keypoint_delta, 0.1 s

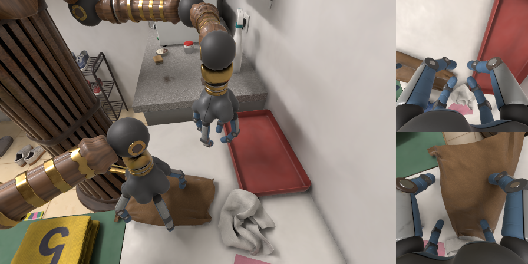R -159 557 229, -1 100 -6, 83 4 56, 164, tips 0 -92 179, 91 0 179, 0 92 179, -92 0 179. L 33 462 408, 0 100 -1, 50 1 87, 43, tips 0 31 179, 32 0 179, 0 -31 179, -32 0 179. Base. Camera 1419, -4 74 68, 100 5 0

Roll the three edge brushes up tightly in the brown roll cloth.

R500496504496496492503502497t500500500i500500500m500500500r500500500 L500500500502500504498500496t500500500i500500501m500500500r500500500 B500500500
